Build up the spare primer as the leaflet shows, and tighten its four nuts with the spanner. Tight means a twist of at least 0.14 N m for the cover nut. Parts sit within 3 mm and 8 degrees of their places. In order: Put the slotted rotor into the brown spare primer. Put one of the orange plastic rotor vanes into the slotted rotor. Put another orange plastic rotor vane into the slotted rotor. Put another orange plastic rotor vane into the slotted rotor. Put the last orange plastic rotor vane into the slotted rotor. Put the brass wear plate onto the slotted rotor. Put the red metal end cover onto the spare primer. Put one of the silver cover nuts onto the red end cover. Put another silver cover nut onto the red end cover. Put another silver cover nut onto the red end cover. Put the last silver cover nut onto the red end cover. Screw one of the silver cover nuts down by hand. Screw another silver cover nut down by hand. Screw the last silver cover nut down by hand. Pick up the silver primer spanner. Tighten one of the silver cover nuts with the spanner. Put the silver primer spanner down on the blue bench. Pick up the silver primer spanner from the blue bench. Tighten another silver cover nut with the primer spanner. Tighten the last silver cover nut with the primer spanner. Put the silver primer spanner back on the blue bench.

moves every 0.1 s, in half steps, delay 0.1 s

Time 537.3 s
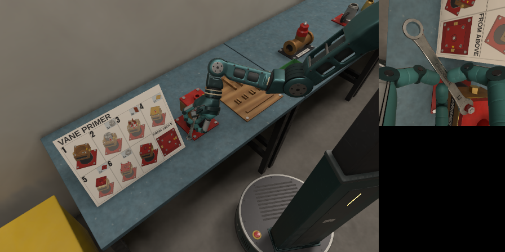C552 R500698407456590497470489595012t500488635i515509637m489507635e585647412

R506500501500496500500
R506500503500494500500
R506500503500492500500
R508498503500490500500
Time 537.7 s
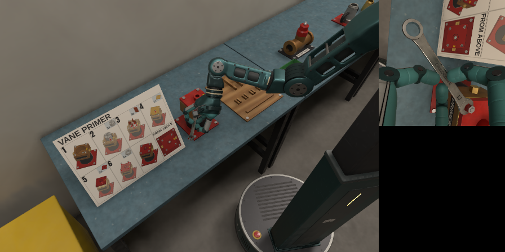C552 R501698407456590495466489593012t500488635i515509637m489507635e585647413

R510498504500486500500
R510498504500486500500
R508500503500488500500
R504500503
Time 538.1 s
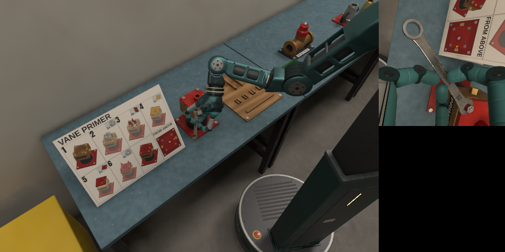C552 R503698408457590490457489590012t500488635i515509637m489507635e585647414

R500500502500498500500
hold
hold
R503498505500496500500
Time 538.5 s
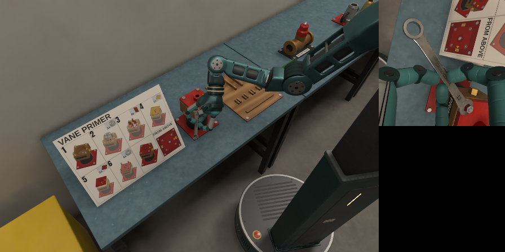C552 R503698408457590490457489589012t500488635i515509637m489507635e584647414

R505498509500494500500
R503498509
R499500508500498500500
R499500506500500498500
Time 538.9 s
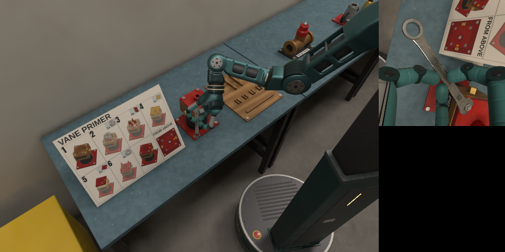C552 R503698410457590488454489588012t500488635i515509637m489507635e584646415

R498500502501502496500
R496498499501506494500
R492498499499510492500
R484498499499520494500
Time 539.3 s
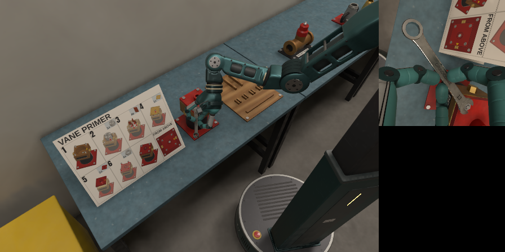C552 R502698410461591490457491590012t500488635i515509637m489507635e581645415

R478500499500530498500
R478500500500534500500
R477498502500534502500
R477498502500534502500
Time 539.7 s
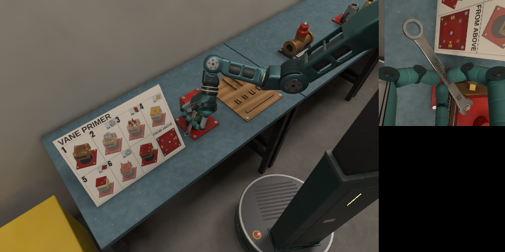C552 R498698411460592499480492598012t500488635i515509637m489507635e581645413

R477500504500534502500
R477500506500534500500
R478500509500534500500
R478498509500534500500
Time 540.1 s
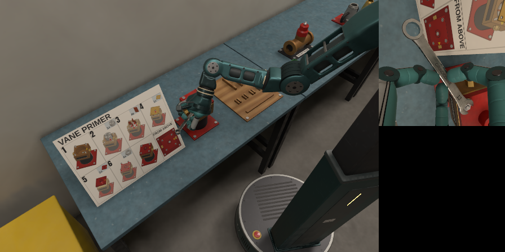C552 R493698412462592509505492600012t500488635i515509637m488507635e581645412

R478500511500534500500
R478500513498534500500
R479500515496532497500
R479498517495532495500
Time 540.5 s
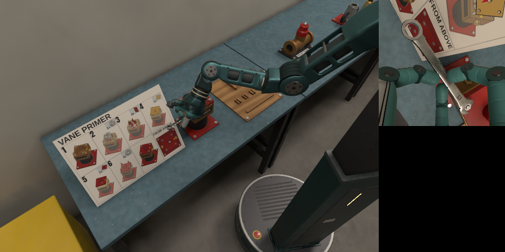C552 R489698415466592517530493595012t500487635i515509637m488507635e579644411

R479498517495532495500
R481500519495534495500
R483500520494530497500
R488500514496518497500
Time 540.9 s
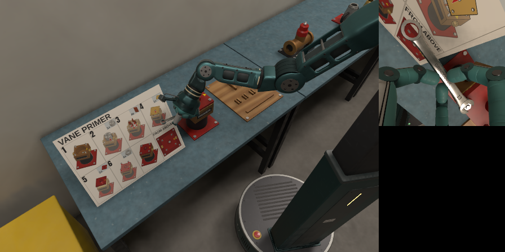C552 R486698418474594521551495586012t500487635i515509637m488507635e575641411

R493498507498508500500
hold
hold
R500502500504490503500
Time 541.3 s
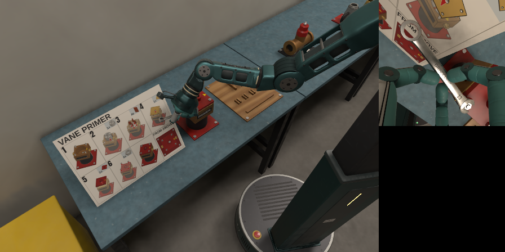C552 R485698419475595521554496584013t500487635i515509637m488507635e574640411

R503502494508484503500
R503500494506488501500
R501500496502494500500
R497500495
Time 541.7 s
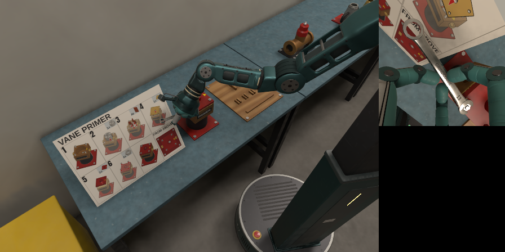C552 R486698418472593522548494587012t500487635i515509637m488507635e576642411

R495500495
R493498493
R491498491
R490500488507500505500
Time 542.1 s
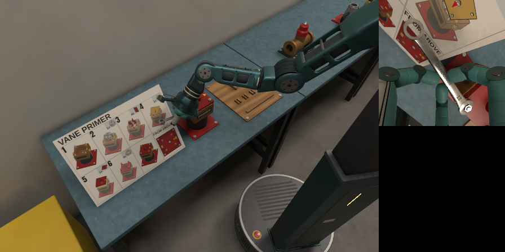C552 R485698417472593522548494587012t500488635i515509637m488507635e575641410

R490500486515500510500
R492500487511500508500
R495500491
R497500495
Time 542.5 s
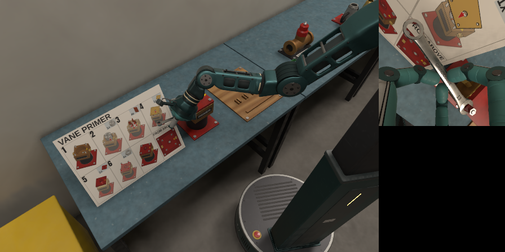C552 R483698414468590528549490587012t500488635i515509637m488507635e576642408

hold
hold
hold
R504480501498500498500
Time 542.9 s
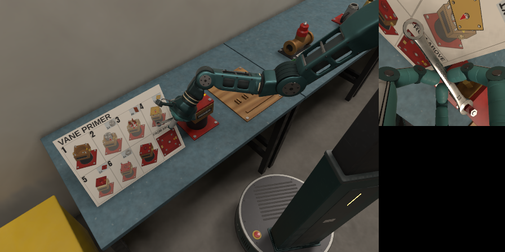C552 R482698414468590528549491587012t500488635i515509637m488507635e576642408

R510460502497498495500
R532452501493496491500
R559460501492496489500
R581490503490496488500
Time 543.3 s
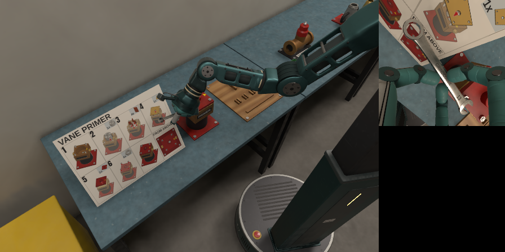C552 R491689414473593523546492588012t500488635i515509637m488507635e579644409

R593522503490494486500
R593542501490494486500
R587552502490494486500
R579562502490494486500
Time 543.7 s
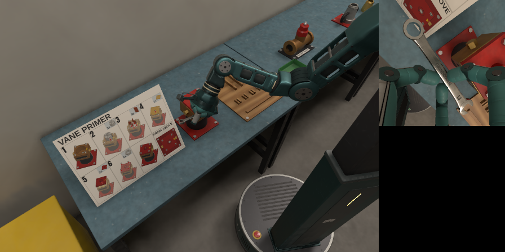C552 R509697414480597515542494591012t500488635i515509637m488507635e592651410

R571572501490494486500
R561582502490496484500
R550586502490496484500
R536592500490494486500
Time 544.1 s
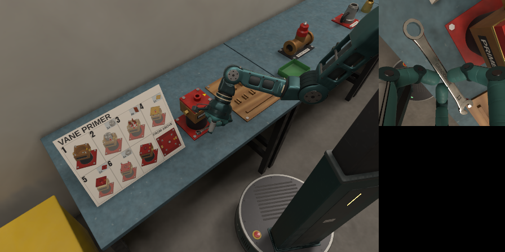C552 R522714415490599507538497592012t500488635i515509637m488507635e599654410

R526592502490494486500
R514580502492496489500
R506564501495498491500
R502548500497498495500
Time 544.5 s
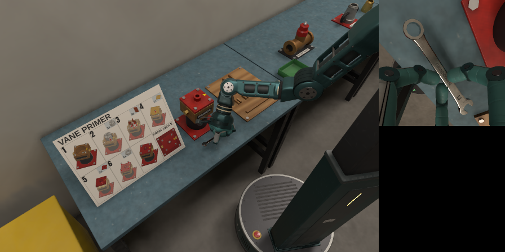C552 R526732415499600501535499594012t500488635i515509637m488507635e593651413

R502536500498498498500
R500524500
R500514500
R500508500
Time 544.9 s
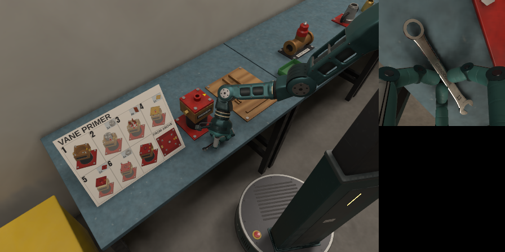C552 R527738415500600500534500594012t500488635i515509637m488507635e588649414

R500506500
R500506500
hold
R500504500
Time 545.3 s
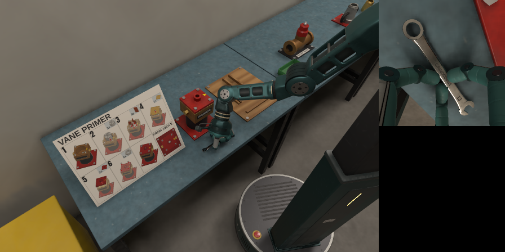C552 R527738415500600501534500594012t500487635i515509637m488507635e588648415

hold
hold
R500500500 B500500500
hold
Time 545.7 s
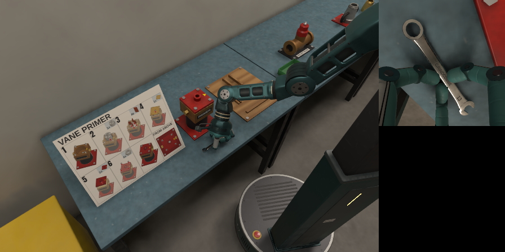C552 R526738415500600501534500594012t500487635i515509637m488507635e588649414

hold
hold
R500500500
hold
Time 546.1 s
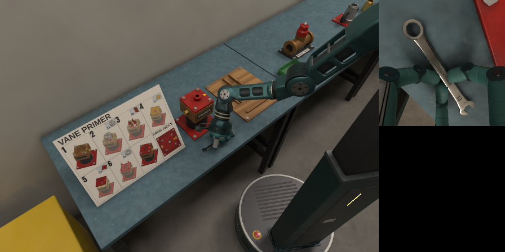C552 R526738415500600501534500594012t500487635i515509637m488507635e588649414

hold
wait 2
R500502500t500495502i500500499m497502501
R502504500t500485503i508505500m488507502
Rt500484503i513508501m483510503
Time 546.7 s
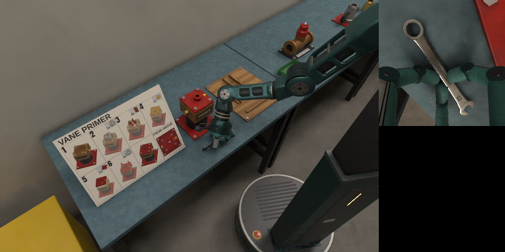C552 R527739415500600501534500594015t500485635i515509637m487507635e588649415

Rt500484501i513507501m485509502
Rt500491500m491505501
hold
hold
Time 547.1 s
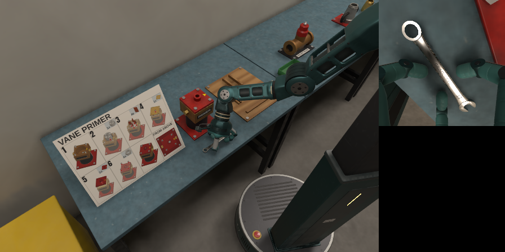C552 R527739415500600501534500594049t500467637i528516638m471517638e588648415

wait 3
R500498500
hold
R500498500
R500498500
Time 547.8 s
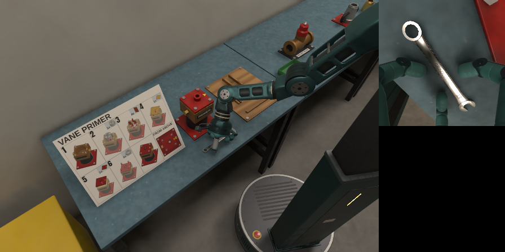C552 R527739415500600501534500594051t500466637i529517638m471517638e588649415

R500494500
R500488500
R500478500
R500470500
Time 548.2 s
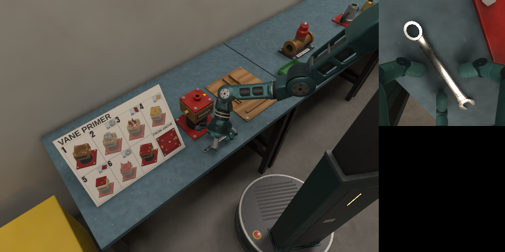C552 R527737415500600501534500594051t500466637i529517638m471517638e590650414

R500464500499500504500
R502460500500500510500
R502450500503500521500
R504442499504500527500
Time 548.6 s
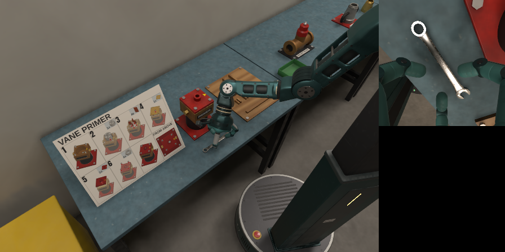C552 R526728415494600501534501594051t500466637i529517638m471517638e599653412

R504436499503500531500
R504432501503500533500
R504432501505500535500
R504432501505500535500
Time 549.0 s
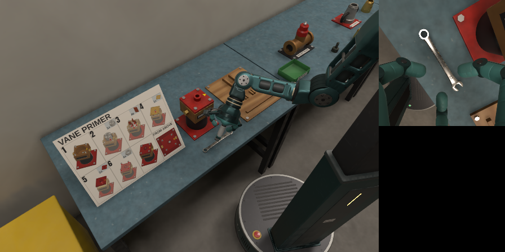C552 R527714415471596503533507594051t500466637i529517638m471517638e613657408

R502432500505500535500
R502434500505500535500
R502438498503500533500
R502444500504500529500
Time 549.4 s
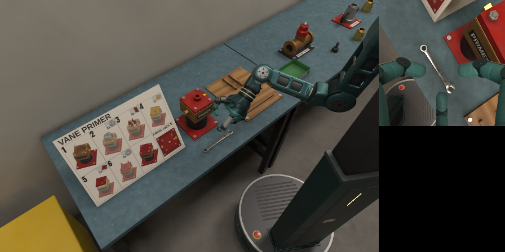C552 R527699415448585506531512594051t500466637i529517638m471517638e625658404

R500460500503500521500
R500476500502500512500
R500488500501500506500
hold
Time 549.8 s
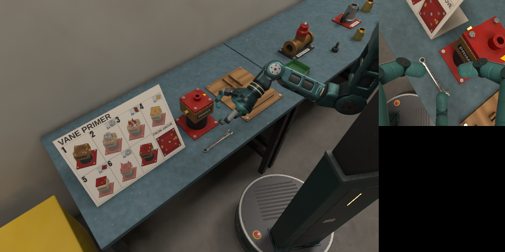C552 R527691415436577508529514595051t500466637i529517638m471517638e629658402

hold
hold
hold
hold
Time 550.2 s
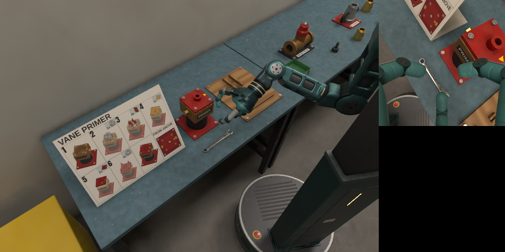C552 R527691415436577508529514595051t500466637i529517638m471517638e629658402

hold
hold
hold
hold
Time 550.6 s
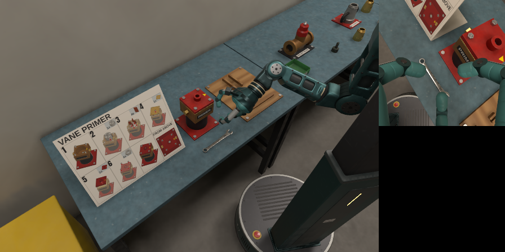C552 R527691415436577508529514595051t500466637i529517638m471517638e629658402

done
